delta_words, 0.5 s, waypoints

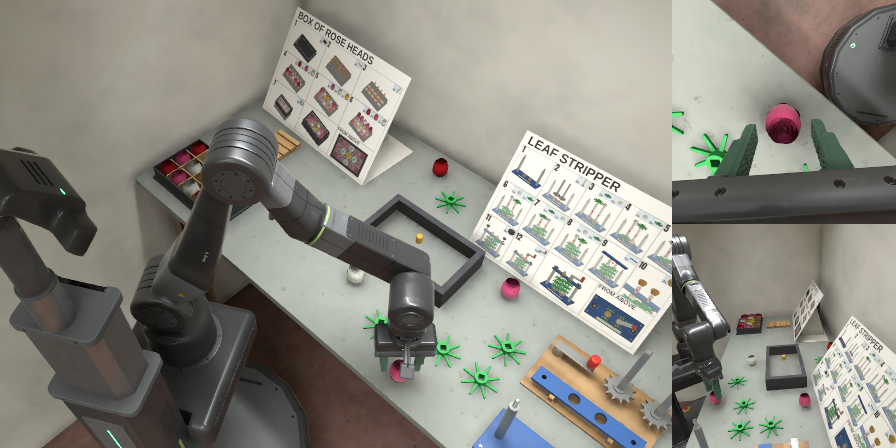R 123 1099 558, 0 100 0, -100 0 -1, 54. Base. Camera 1151, 0 77 64, 100 0 0

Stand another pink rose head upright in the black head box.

R down 9 close 19 B500500500
